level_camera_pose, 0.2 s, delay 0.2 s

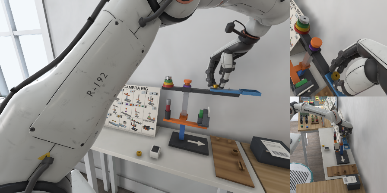R 327 124 579, -4 100 1, -15 -1 99, 18, tips 12 46 176, 43 80 178, 14 92 178, -14 59 88, -31 57 79. Camera 481, 0 31 95, 100 -1 0
R582531395496600501485499599018t500500500i500500500m500500500r500500500l500500500

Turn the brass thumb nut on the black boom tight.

R582531395496600501486499599000t511517497i493493498m499486497l501500500
